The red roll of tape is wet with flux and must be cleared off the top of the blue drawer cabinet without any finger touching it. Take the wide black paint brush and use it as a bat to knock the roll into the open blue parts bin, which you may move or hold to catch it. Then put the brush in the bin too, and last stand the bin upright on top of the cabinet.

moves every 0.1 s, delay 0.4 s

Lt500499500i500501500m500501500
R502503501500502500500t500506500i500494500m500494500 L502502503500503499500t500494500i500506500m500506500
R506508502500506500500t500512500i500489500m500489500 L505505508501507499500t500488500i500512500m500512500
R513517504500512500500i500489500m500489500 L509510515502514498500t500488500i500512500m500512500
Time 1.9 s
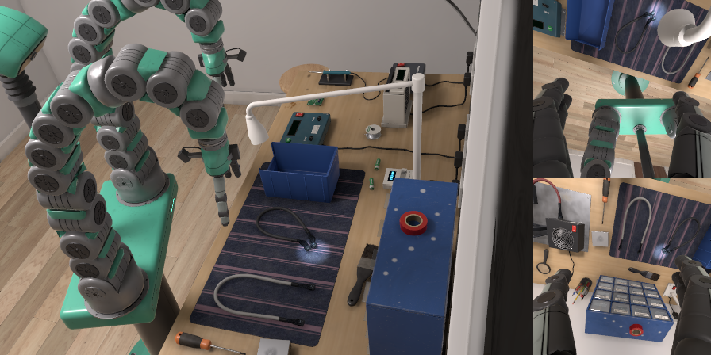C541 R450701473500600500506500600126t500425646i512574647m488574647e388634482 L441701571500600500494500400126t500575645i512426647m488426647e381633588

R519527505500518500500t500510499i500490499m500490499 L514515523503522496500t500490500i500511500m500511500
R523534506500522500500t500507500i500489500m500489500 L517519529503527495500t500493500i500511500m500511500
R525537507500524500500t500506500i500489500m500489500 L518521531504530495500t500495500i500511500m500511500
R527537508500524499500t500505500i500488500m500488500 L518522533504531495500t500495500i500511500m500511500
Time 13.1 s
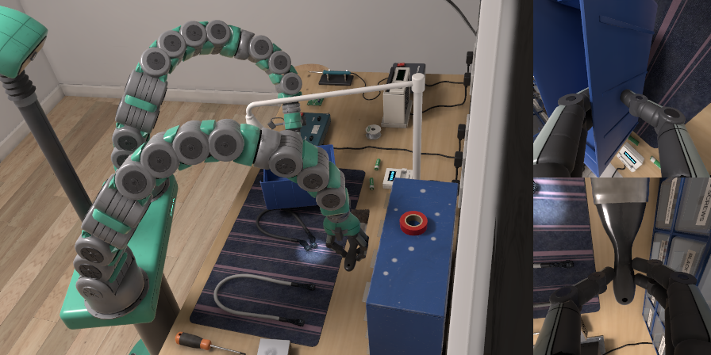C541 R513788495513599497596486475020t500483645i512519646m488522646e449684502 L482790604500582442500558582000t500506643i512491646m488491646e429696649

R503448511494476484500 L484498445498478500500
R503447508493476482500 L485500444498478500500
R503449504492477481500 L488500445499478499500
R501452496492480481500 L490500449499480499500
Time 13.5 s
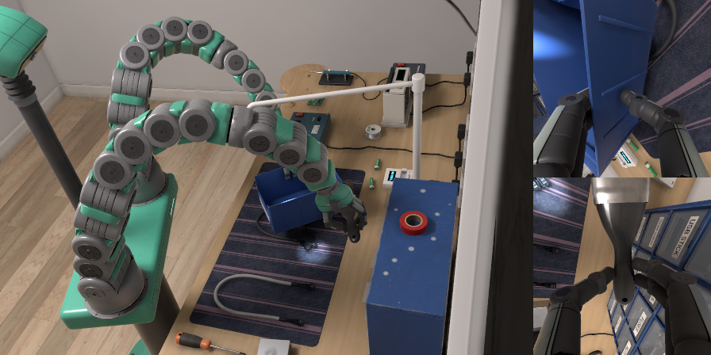C541 R515767501531595499595469506020t500483645i512519646m488522646e436670505 L475789583518582445474558578000t500506643i512491646m488491646e418691642

R500457490492483482500 L490501452499482500500
R500458487491486482500 L492500454499483499500
R499461485490488483500 L492499455499483499500
R500462484489489482500 L493499456499483499500
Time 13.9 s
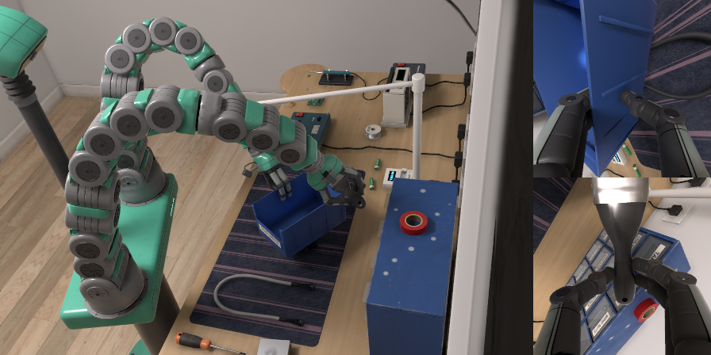C541 R517741505556583507572448546020t500483645i512519646m488522646e420658501 L469788556537582455448558563000t500506643i512491646m488491646e417681615

R501460483488489481500 L494500455500484499500
R503462482487490480500 L496500453500484498500
R512466482486492479500 L503500452499486498500
R522469482484494478500 L512501452499490499500
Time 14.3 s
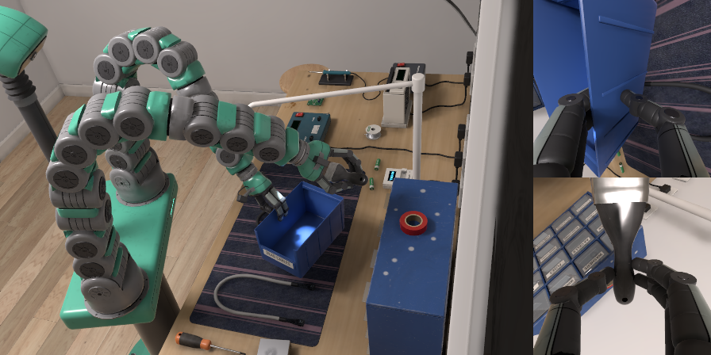C541 R518723500573567511545441567020t500483645i512519646m488522647e408652489 L466789536547582466433558547000t500506643i512491646m488491646e412676581

R532474482483495478500 L523502453499494499500
R538479483483497478500 L530504454500496499500t500476485i500524487m500523487
R540486484483500480500 L534505458
R539493485483502481500e536519508 L535507462499499498500
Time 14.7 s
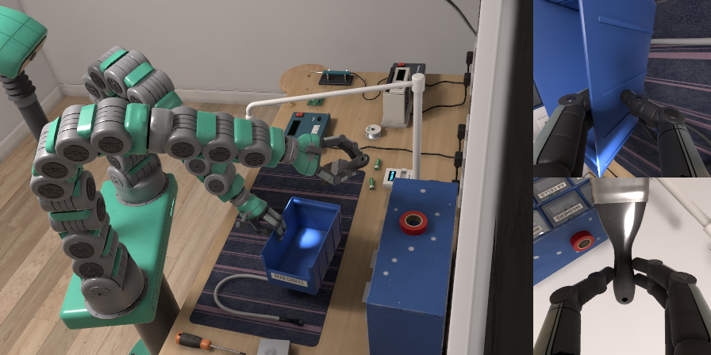C541 R521706492588545512516447583020t500483645i512519646m488522647e400652478 L465789517554582478424558531000t500506643i512491646m488491646e400677545

R538498487483504482500e538521515 L533512471
R537503488484506484500 L530517481
R536505489484507485500 L524519491
R535506490485508486500 L517515496
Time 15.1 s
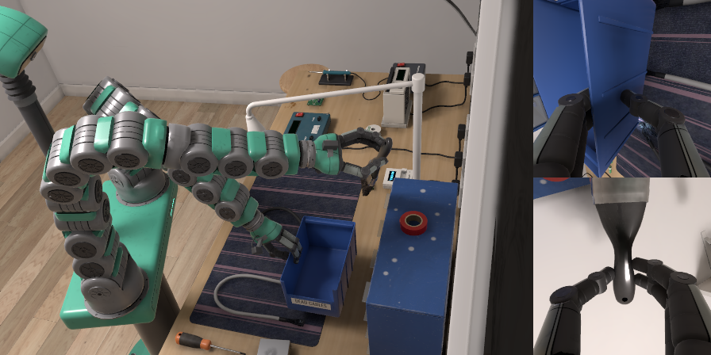C541 R536696485598520508499467595020t500483645i512519646m488522647e410658474 L476791497555582483422557526000t500506643i512491646m488491646e396688521

R528506492490506491500 L510511501499500499500
R519506495496503496500 L505506502
R510502497 L502502501
hold
